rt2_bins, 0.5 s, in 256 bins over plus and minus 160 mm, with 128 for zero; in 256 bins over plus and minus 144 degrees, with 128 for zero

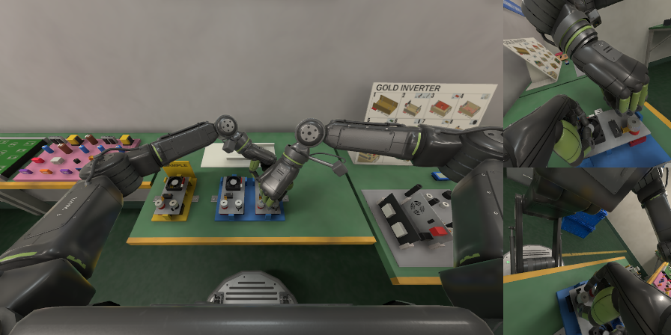R 339 -70 55, 0 1 -100, -66 76 0, 13, tips 15 27 124, 15 67 125, 6 43 74, -10 40 65, -21 39 59. L 422 -52 41, -40 -14 -90, -6 99 -13, 0, tips 18 -38 106, 19 -56 108, 6 -44 74, -10 -40 66, -21 -39 60. Base. Head 0 50. Camera 99 0 504, 64 0 -77, 0 -100 0

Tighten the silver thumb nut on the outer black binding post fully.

0 128 127 127 128 128 128 220 128 128 128 128 128 128 128 128 128 128 128 128 128 128 128 128 128 128 128 128 128 255 128 128 128 128 128 128 128 128 128 128 128 128 128 128 128 128 128 128 128 128
